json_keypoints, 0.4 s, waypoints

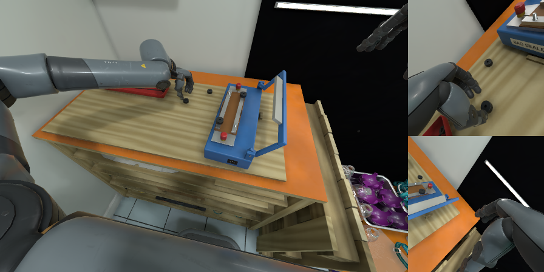R 522 -302 320, 0 0 -100, 97 26 0, 96, tips 17 -13 122, 29 106 123, 6 107 125, -18 107 121. L 642 201 64, 0 -1 -100, -95 31 0, 34, tips 17 -22 123, 26 -72 125, 6 -73 125, -13 -40 67. Base. Camera 123 15 480, 59 12 -80, 19 -98 0
{"right": {"points": [522.7, -302.0, 440.4, 466.4, -317.5, 320.6, 578.5, -287.5, 320.2], "thumb": [16.9, -12.8, 121.9], "index": [29.1, 106.0, 123.5], "middle": [5.6, 107.0, 124.6], "ring": [-18.0, 106.9, 121.1]}, "left": {"points": [642.7, 201.8, 183.6, 616.5, 209.5, 63.7, 668.0, 192.8, 63.6], "thumb": [17.2, -21.6, 123.1], "index": [25.8, -71.8, 124.6], "middle": [5.6, -72.6, 124.6], "ring": [-13.1, -40.1, 66.5]}, "base": [0.0, 0.0, 0.000]}

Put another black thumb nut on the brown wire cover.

{"right": {"points": [522.6, -302.7, 440.2, 466.3, -318.1, 320.4, 578.4, -288.1, 320.0], "thumb": [16.8, -12.7, 121.9], "index": [29.1, 105.9, 123.5], "ring": [-18.0, 106.8, 121.1]}, "left": {"points": [641.7, 200.4, 150.4, 615.4, 208.9, 30.5, 666.8, 192.5, 30.2], "thumb": [17.1, -21.7, 123.1], "index": [25.7, -72.0, 124.6], "middle": [5.6, -72.5, 124.6], "ring": [-13.2, -40.1, 66.6]}}
